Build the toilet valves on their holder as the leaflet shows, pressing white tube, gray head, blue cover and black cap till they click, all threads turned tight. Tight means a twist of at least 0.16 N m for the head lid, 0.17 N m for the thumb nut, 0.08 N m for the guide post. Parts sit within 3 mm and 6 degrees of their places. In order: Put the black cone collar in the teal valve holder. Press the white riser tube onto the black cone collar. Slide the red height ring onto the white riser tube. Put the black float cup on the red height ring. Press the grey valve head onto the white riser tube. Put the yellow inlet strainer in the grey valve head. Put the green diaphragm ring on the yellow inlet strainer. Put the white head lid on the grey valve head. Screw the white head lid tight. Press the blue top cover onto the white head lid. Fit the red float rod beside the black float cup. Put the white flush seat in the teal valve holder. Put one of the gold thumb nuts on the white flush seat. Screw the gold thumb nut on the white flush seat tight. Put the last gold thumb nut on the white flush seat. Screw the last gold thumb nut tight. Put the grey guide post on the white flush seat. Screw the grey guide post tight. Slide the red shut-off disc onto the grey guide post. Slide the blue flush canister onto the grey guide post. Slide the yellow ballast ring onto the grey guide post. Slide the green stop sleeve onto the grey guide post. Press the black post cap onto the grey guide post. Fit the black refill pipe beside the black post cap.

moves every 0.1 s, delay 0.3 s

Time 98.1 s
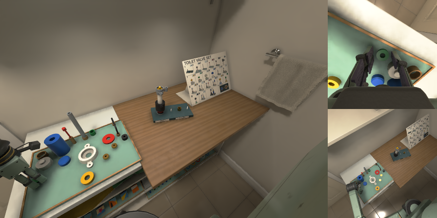C540 R372631300500600500415500552037e403577215

hold
hold
R500495500
R500487500
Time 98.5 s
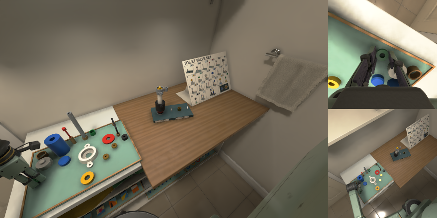C540 R372631300500600500415500552030e403577215

R502478501
R505472504
R513472511
R525474521
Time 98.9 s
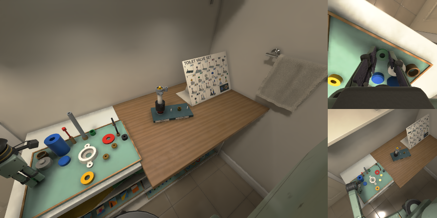C540 R373626300500600500415500552030e403574215

R535478528
R540481532
R542483534
R542484534
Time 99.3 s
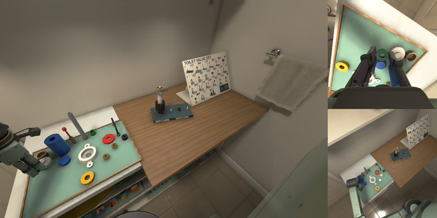C540 R382615308499600500415500552030e402568221

R541485533
R541485533
R541484533
R540485533
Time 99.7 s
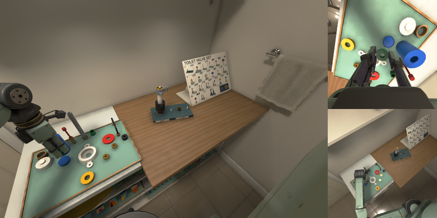C540 R399608322499600500415500552030e401562233

R541484534
R541484534
R542484534
R542485534
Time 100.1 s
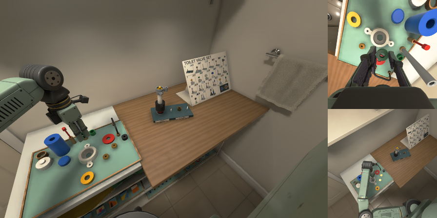C540 R416602335500600499415500552030e401556248

R541485533
R540485533
R541484533
R541484533
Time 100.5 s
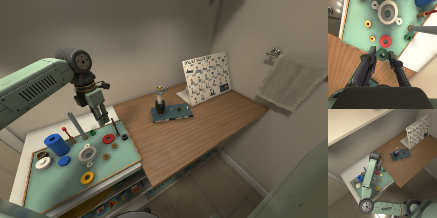C540 R434595350500600499415500552030e406550266

R541485533
R542485534
R541485533
R541484533
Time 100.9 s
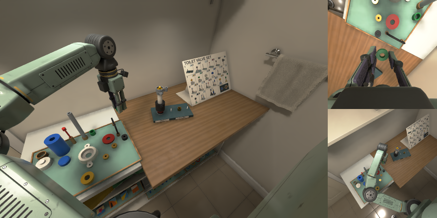C540 R451588364500600499415500552030e415546283

R541484533
R540485533
R540485533
R541486533
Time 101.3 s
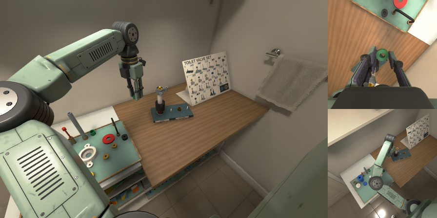C540 R468582378500600499415500552030e429542300

R538490531
R533495527
R522503519
R512511510
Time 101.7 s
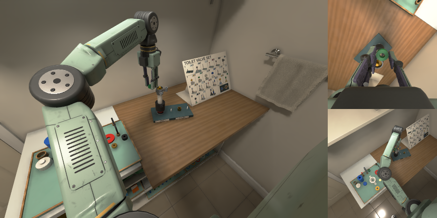C540 R485576391500600499415500552030e447541314

R503512503
hold
R499501500
hold
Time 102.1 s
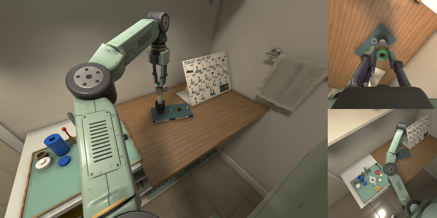C540 R492579396500600500415500552030e454543318

hold
hold
R500503500
R500506499
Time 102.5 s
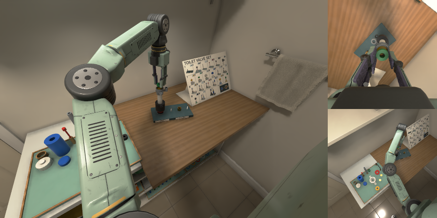C540 R491579396500600500415500552030e453543318

R500508499
R500508500
R500506500
hold
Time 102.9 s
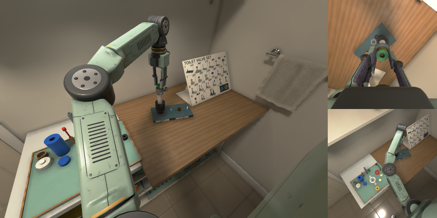C540 R491581396500600500415500552030e452544318

hold
hold
R500501500
R500502500
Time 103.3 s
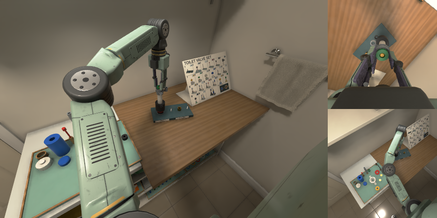C540 R491583396500600500415500552030e452545318

R500502500
hold
hold
hold
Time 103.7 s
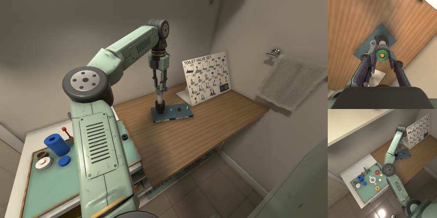C540 R491583396500600500415500552030e452545318

R500500500500500500512
hold
hold
hold
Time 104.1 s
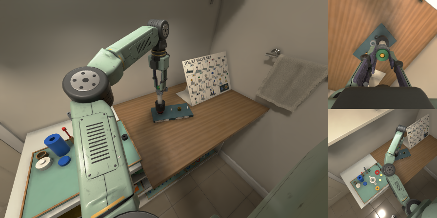C540 R491583396500600500415500552031e451545318

hold
hold
R499496500
R498489499
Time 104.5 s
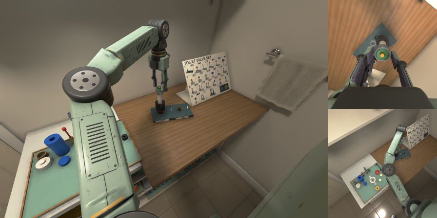C540 R491583396500600500415500552042e451545318

R492485495500499500500
R481488487500498500500
R468494479500497500500
R459500473500495500500
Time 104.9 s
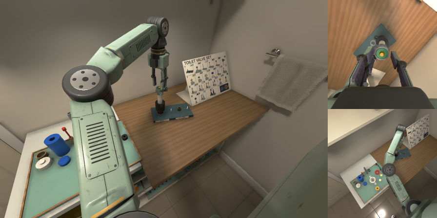C540 R490580395500600500415500552042e451543317

R455505470499494500500
R454508470499494500500
R455509470499493500500
R454509469499492500500
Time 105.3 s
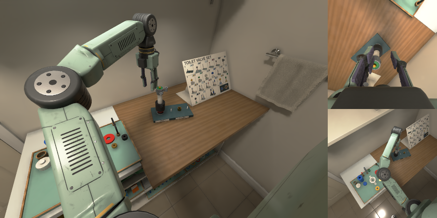C540 R475579385499600500411499546042e436541306

R454509469500492500500
R454509470500492500500
R454509470499491500500
R455509470499491500500
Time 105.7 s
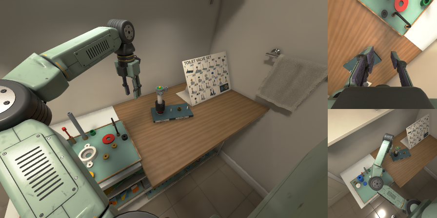C540 R456583372500600500407499537042e422542291

R454509470499490500500
R455509470500490500500
R455509470500491500500
R455509469500491500500
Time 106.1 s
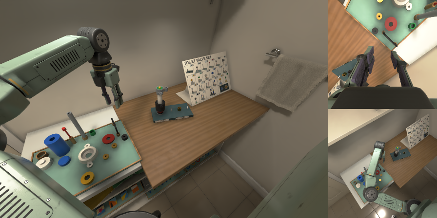C540 R436587360500600500403500524042e412544274

R455509470499491500500
R455511470499491500500
R455512470499491500500e491512469
R455512470500492500500
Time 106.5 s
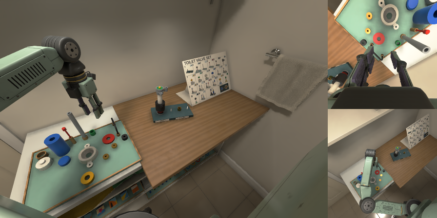C540 R418590347500600500401500511042e406547259

R455513470500492500500
R455514471500492501500
R457515472500493501500
R456515471500494500500
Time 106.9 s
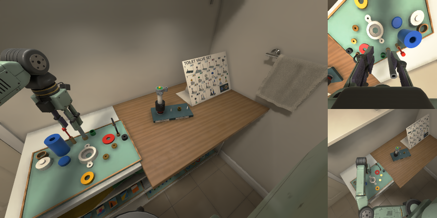C540 R399596334500600500400500499042e403552245

R461516474500495500500
R469515479499496501500
R478515485499497501500
R482517488500498500500
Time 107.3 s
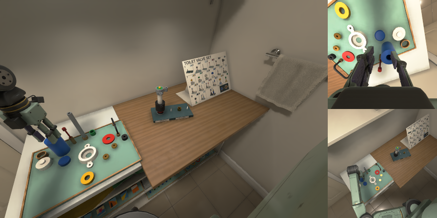C540 R381602323500600501401501490042e402556236

R485519490500498500500
R487522491
R490523494
R494523497
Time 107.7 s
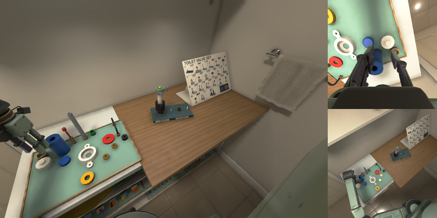C540 R373609317500600500401500486042e401560232

R497518498
hold
R500501500
hold
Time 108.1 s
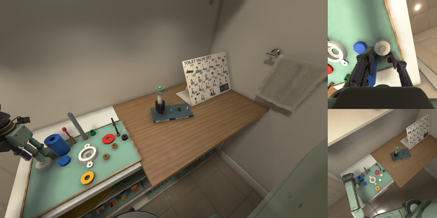C540 R370618315500600500401500486042e401564231

hold
R500505500500499500525
R501510500
R501514500
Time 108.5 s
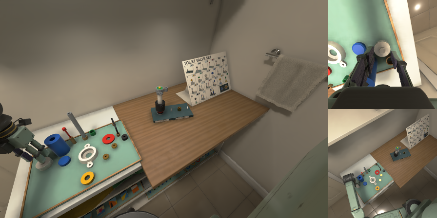C540 R370619315500600500401500486042e400564231

R500516501501500500500
R500517501
R500517500
R500511500
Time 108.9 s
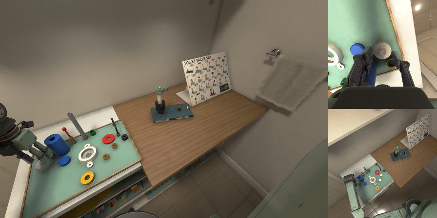C540 R370624315500600500401500485061e400567230

R500504500
R500500500
hold
R500500500500500500478
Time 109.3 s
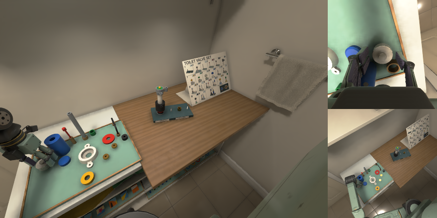C540 R370629315500600501401500485067e400569230

hold
hold
hold
hold
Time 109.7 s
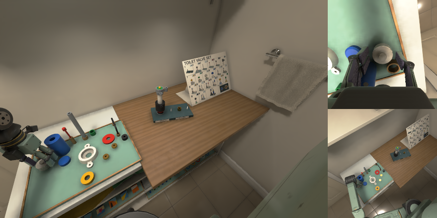C540 R370629315500600501401500485062e400569230

hold
R500499500
R501492500
R504483499500499500500
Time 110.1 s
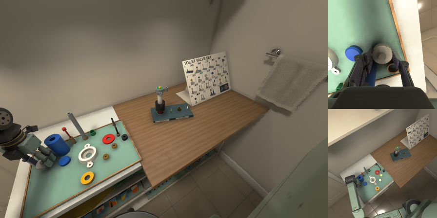C540 R370628315500600501401500485049e400569230

R515477496500497500500
R529475493500496500500
R541477492500493500500
R548480492500491499500
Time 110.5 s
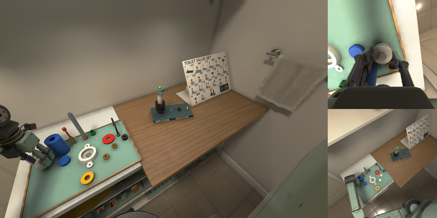C540 R372623315500600501401500483049e401566228

R552482496499488499500
R552483501499486499500
R552483507500484499500
R551483512500482499500
